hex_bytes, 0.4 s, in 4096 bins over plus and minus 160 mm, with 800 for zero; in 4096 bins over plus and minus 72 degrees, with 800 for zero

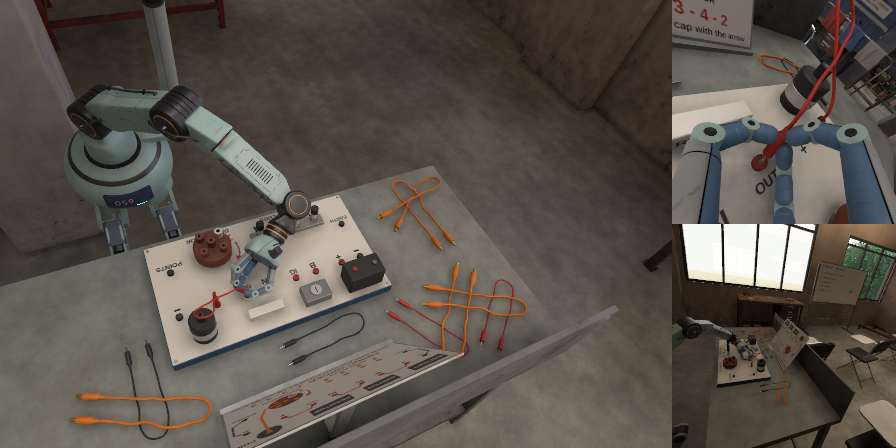R -132 976 532, -45 35 -82, -88 -7 46, 9, tips 0 -16 132, 10 5 131, -10 6 131. Base. Camera 1047, 8 79 61, 99 -10 0

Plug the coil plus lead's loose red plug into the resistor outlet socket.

7D4805820800800800FFF800800800800800800800800800800800800
